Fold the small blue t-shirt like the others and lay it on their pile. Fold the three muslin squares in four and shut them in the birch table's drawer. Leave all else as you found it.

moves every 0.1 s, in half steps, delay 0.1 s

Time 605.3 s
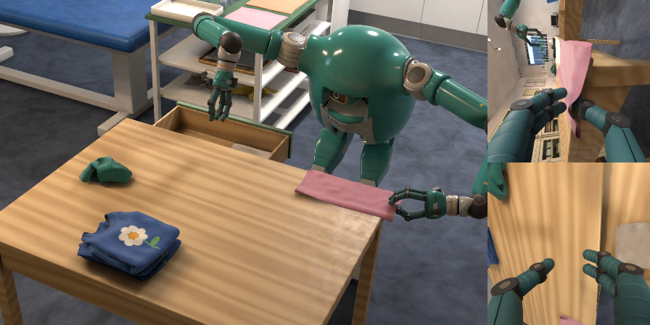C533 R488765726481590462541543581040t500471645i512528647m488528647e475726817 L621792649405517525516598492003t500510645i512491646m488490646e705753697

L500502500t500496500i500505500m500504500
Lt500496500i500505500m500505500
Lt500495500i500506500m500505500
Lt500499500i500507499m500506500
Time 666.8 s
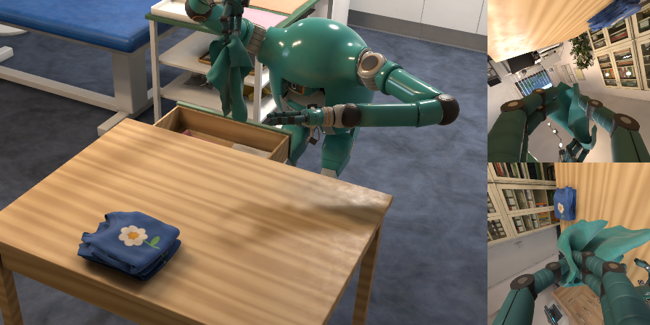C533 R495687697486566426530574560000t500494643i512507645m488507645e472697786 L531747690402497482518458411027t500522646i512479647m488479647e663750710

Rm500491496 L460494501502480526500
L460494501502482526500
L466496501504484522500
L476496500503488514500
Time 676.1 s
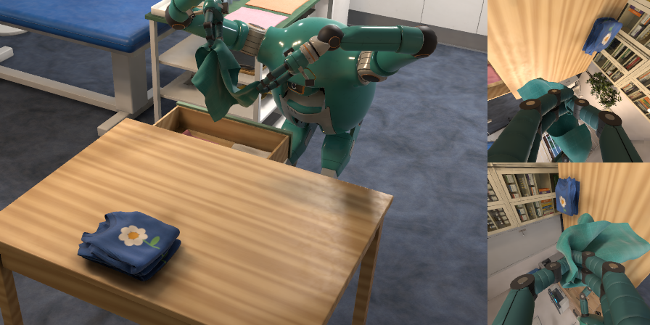C533 R484694703498558418528579555000t500494643i512507645m488507645e455709797 L522717684420556479481443420000t500504646i512499646m488496647e640695719

hold
hold
hold
hold
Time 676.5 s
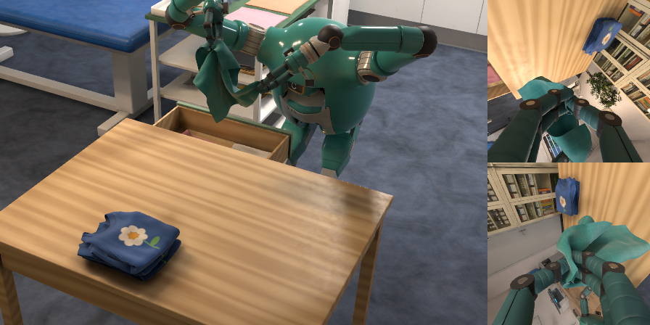C533 R484694703498558418528579555000t500494643i512507645m488507645e455709797 L522717684420556479481443420000t500504646i512499646m488496647e640695719

hold
hold
hold
hold
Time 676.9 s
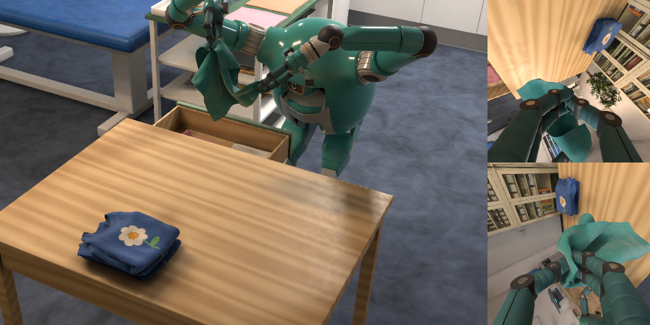C533 R484694703498558418528579555000t500494643i512507645m488507645e455709797 L522717684420556479481443420000t500504646i512499646m488496647e640695719

hold
hold
hold
hold
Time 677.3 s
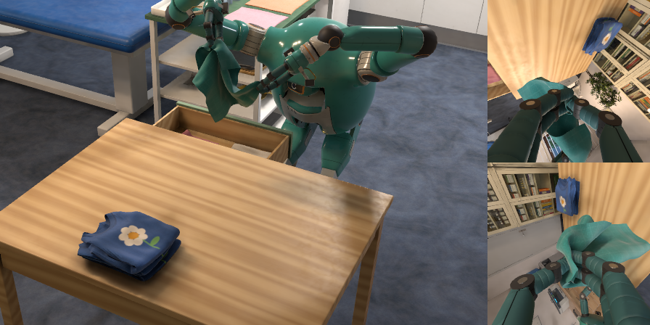C533 R484694703498558418528579555000t500494643i512507645m488507645e455709797 L522717684420556479481443420000t500504646i512499646m488496647e640695719

hold
hold
hold
hold
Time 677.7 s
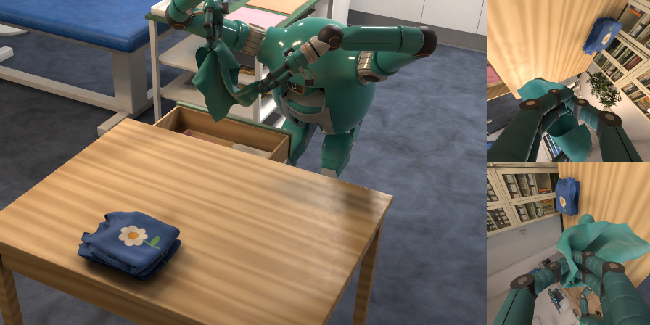C533 R484694703498558418528579555000t500494643i512507645m488507645e455709797 L522717684420556479481443420000t500504646i512499646m488496647e640695719

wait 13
R498502502500498498500 L500494502496498494500e494496503
R494504503498498498500 L502488502493494487500e486492503
R492506505496498498500 L502480502488492481500e478488504
R492508505496498498500 L504474500486490477500e470484505
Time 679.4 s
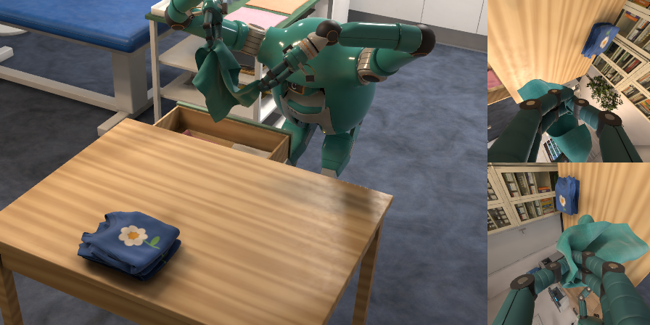C533 R484695704500556417528579554000t500494643i512507645m488507645e453711799 L523714684425561473479440423000t500504645i512498646m488496647e637694719

R494512504496496498500 L504470500484488475500e462484505
R494514503498496498500 L504470500484488473500e458484508
R494518503498496498500 L504470500484488473500e455484508
R496518502496496498500t500509496 L502468500484488473500e453482510
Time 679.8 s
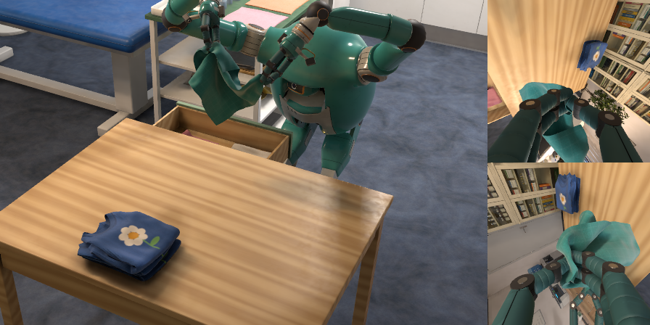C533 R482698704503555416527580553000t500494643i512507645m488507645e451714801 L524708684441570460473436428000t500504645i512498647m488496647e629691721

R498520502496496498500 L502468500484488475500e449484510
R498520502496496498500 L502468500484488475500e447486513
R500522502496496498500 L502468500484488473500e443486515
R500522502496496498500 L500466500484488473500e439486519
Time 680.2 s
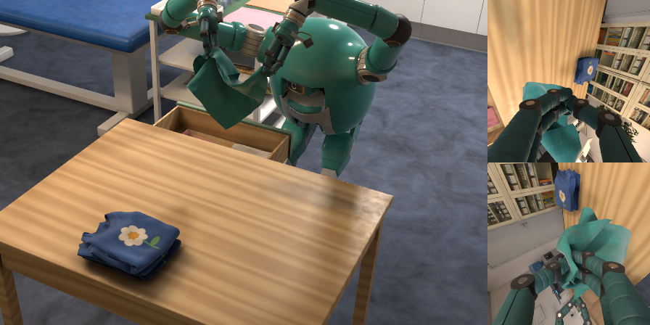C533 R482702705506552415527582551000t500494643i512507645m488507645e448717804 L525701684459574447467434432000t500503645i512497647m488496647e617688723

R502526502496494498500 L500466498486488473500e436488522
R502530500494494499500 L502464498487488471500e432492524
R504532498494494499500 L500464498487488471500i500514493e428494528
R506534497494494499500 L500466498490490473500e430496530
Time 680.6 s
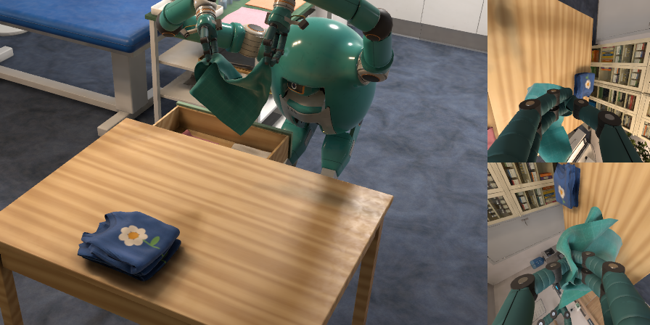C533 R483708705510548413525583549000t500494643i512507645m488507645e445721808 L526694683480576438459436435000t500503645i512497647m488496647e603686728

R506528499 L500470500490492477500e440500527
R506520499496496500500 L502478500492492483500e456500522
R504512500498498500500 Le477500512
hold
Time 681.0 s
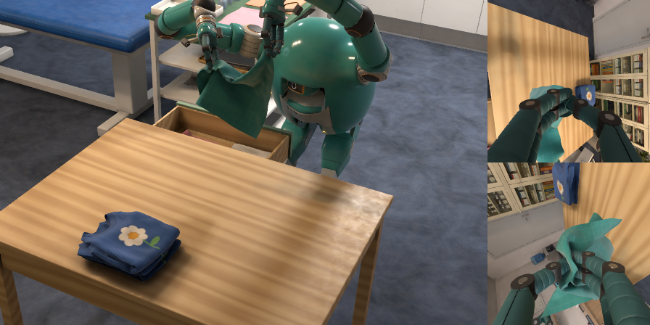C533 R484713705512546412524585547000t500494643i512507645m488507645e443724810 L527689683492574434454438436000t500503645i512497647m488496648e593685733

L500500500
hold
hold
hold
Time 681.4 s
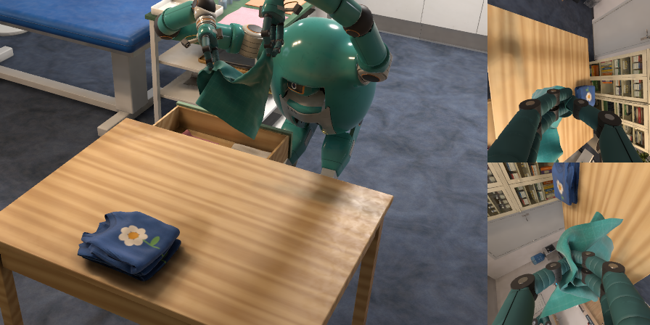C533 R484713705512546412524585547000t500494643i512507645m488507645e443724810 L527689683492574434454438436000t500503645i512497647m488496648e593685733

Rt500507497i500492497m500493497
Rt500501500i500498499m500499499
Rt500493502i500505501m500506501
Rt500491502i500506501m500507501
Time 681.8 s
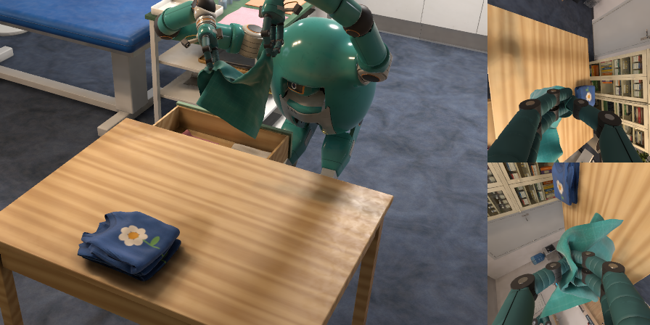C533 R484713705512546412524585547000t500493644i512508646m488508646e443724810 L527689683492574433454438436000t500503645i512497647m488496648e593685733

Rt500491502i500506501m500506501
Rt500496501
Rt500495500i500505500m500505500
R500500502t500498500i500502500m500502500
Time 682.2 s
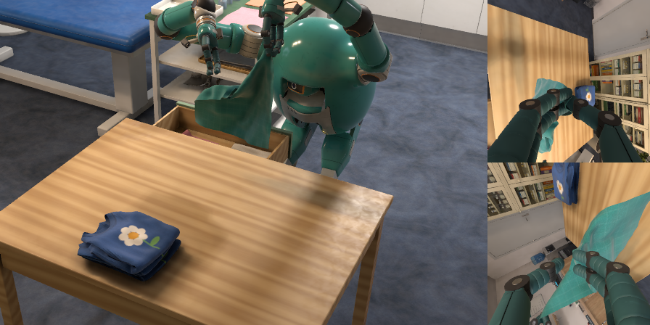C533 R484713705512546412524585547013t500484645i512514647m488515646e443724810 L527689683492574434454438436000t500503645i512497647m488496648e593685733

R500498502t500493500i500507500m500507500
R498498504t500498500i500502500m500502500
R499496506t500494500i500507500m500507500
R497496510t500498500i500502500m500502500
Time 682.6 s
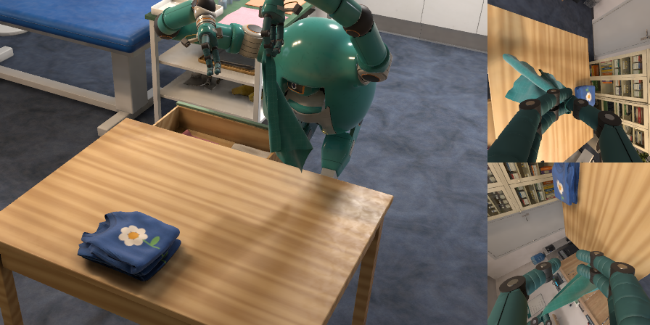C533 R484712705512546412524585547023t500479645i512519647m488520647e443724810 L527689683492574434454438436000t500503645i512497647m488496648e593685733

R494488523t500495500i500505500m500505500
R491482537t500498500i500502500m500502500
R488478547t500496500i500504500m500504500
R486478547
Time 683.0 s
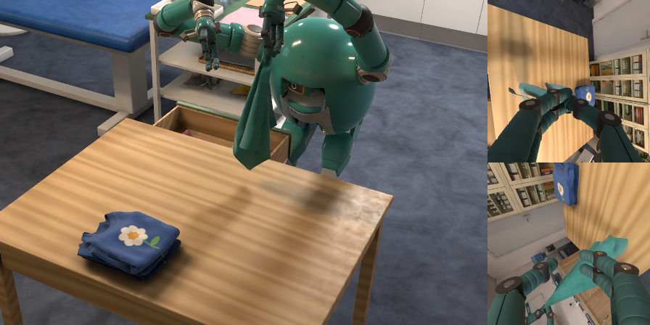C533 R482709713512546412524585547031t500475645i512524647m488524647e442723816 L527689683492574434454438436000t500503645i512497647m488496648e593685733

R483484538502498496500e495492541
R484494523503496490500
R483504511504492482500
R484514505506488473500t500501500i500499500m500499500
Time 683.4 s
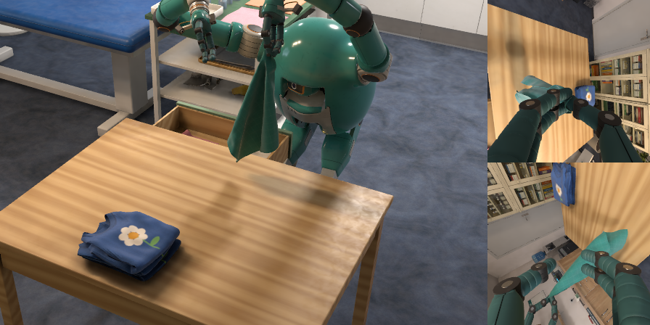C533 R479707718518546413529582549035t500473645i512526647m488526647e441723823 L527689683492574434454438436000t500503645i512497647m488496648e593686733

R484524505507488469500
R484532505507488469500
R486538503508488471500t500501500
R488542503507488469500t500501500i500499500m500499500
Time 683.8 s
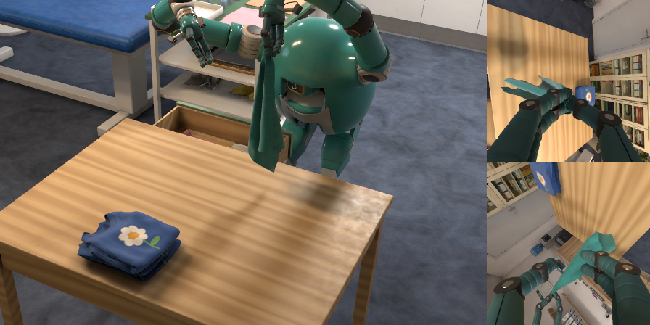C533 R477713719533545417540573556034t500474645i512525647m488525647e440726827 L527689683492574434454438436000t500503645i512497647m488496648e593686733

R488546503507488469500t500503499i500497499m500498499
R488550503507488469500t500501500i500499500m500499500
R490550501508488471500t500502500i500498500m500498500
R492550501508488471500t500500501i500500501m500500501
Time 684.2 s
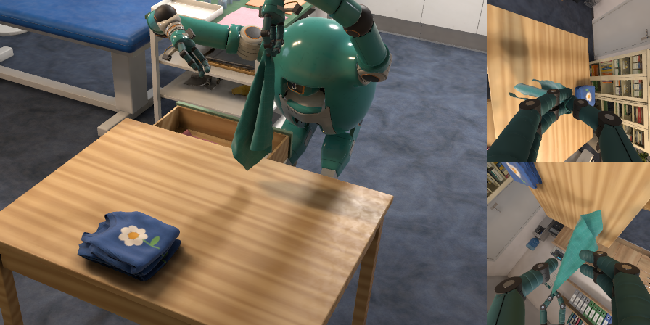C533 R475724720552540425550557565030t500476645i512523646m488523646e438733831 L527689683492574434454438436000t500503645i512497647m488496648e593686733

R496546498507486469500t500502500i500498500m500498500
R496544498507486469500t500501500i500499500m500499500
R496544496507488469500t500501500
R495544492507488469500e497532486
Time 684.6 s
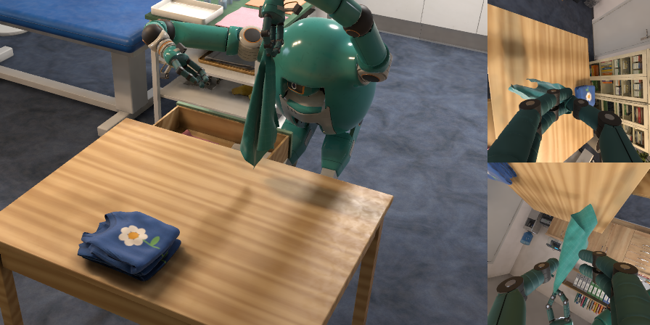C533 R474733720567530432555541573028t500477645i512522647m488522647e437740830 L527689683492574434454438436000t500503645i512497647m488496648e593686733

R497546488506488471500
R499546486506488471500m500499500
R501548484508488471500
R500548482508488471500
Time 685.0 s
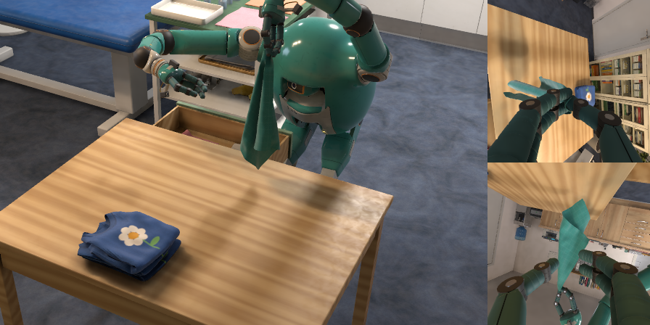C533 R474741718577519439555528579027t500477645i512522647m488522647e437746826 L527689683492574434454438436000t500503645i512497647m488496648e593685733

R500542482506490473500
R501530486506492479500
R501518492503494490500
hold
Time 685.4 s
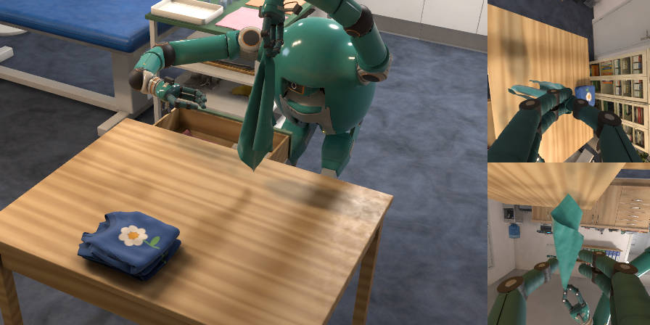C533 R474749715584507446553514584027t500477645i512522647m488522647e438757818 L527689683492574434454438436000t500503645i512497647m488496648e593685733

R500502500500500500500
hold
hold
hold
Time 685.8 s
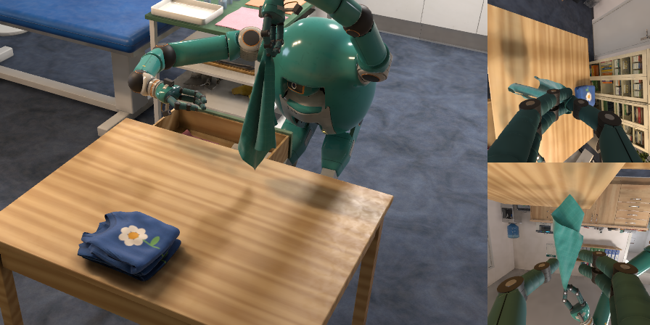C533 R474749715584507446553514584027t500477645i512522647m488522647e438757818 L527689683492574433454438436000t500503645i512497647m488496648e593685733

hold
hold
hold
hold
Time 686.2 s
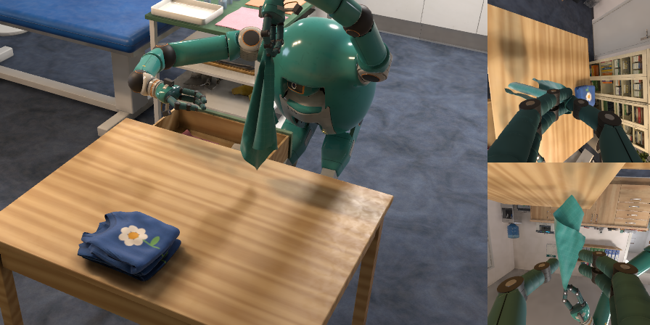C533 R474749715584507446553514584027t500477645i512522647m488522647e438757818 L527689683492574434454438436000t500503645i512497647m488496648e593685733

hold
hold
hold
hold
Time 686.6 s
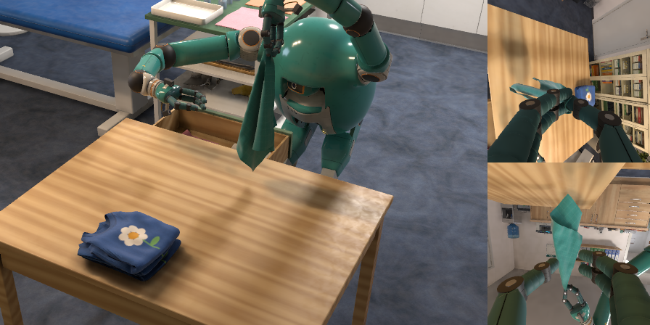C533 R474749715584507446553514584027t500477645i512522647m488522647e438757818 L527689683492574434454438436000t500503645i512497647m488496648e593685733

hold
hold
hold
hold
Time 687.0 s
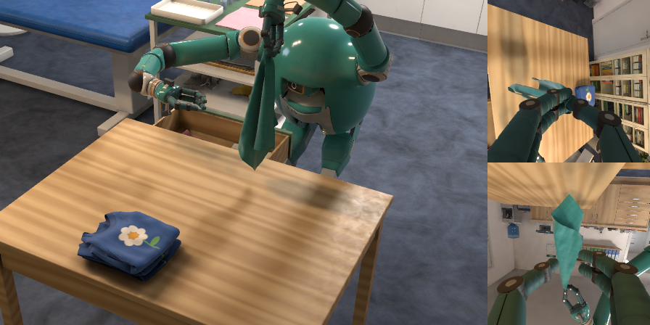C533 R474749715584507446553514584027t500477645i512522647m488522647e438757818 L527689683492574434454438436000t500503645i512497647m488496648e593685733

hold
hold
hold
hold
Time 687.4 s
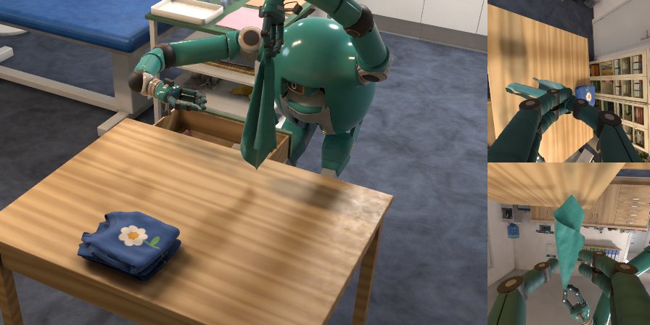C533 R474749715584507446553514584027t500477645i512522647m488522647e438757818 L527689683492574434454438436000t500503645i512497647m488496648e593685733

hold
hold
hold
hold
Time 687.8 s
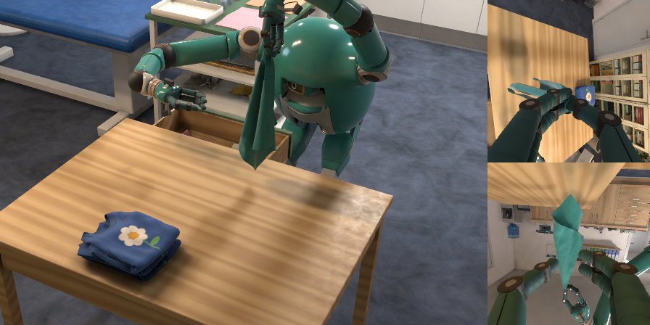C533 R474749715584507446553514584027t500477645i512522647m488522647e438757818 L527689683492574434454438436000t500503645i512497647m488496648e593685733

hold
hold
hold
hold
